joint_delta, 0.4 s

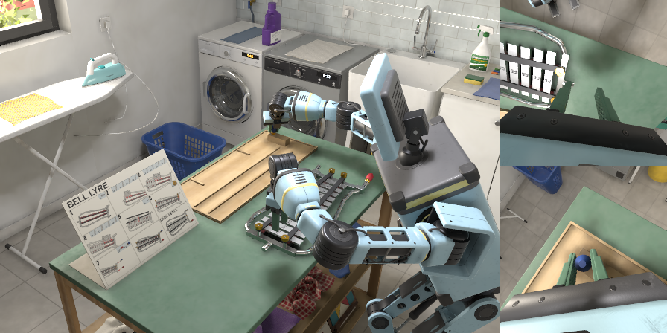R joints 118 68 -90 48 -117 75 -116, 519 -785 63, 8 -50 -86, -98 -18 1, 25. L joints 129 21 -82 90 -81 101 -140, 513 68 167, 1 0 -100, 51 86 0, 44. Torso joints 380. Base. Camera 575 1359 1145, 2 -86 -51, -100 -3 0

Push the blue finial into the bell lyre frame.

R538499511495492540480475 B500500500
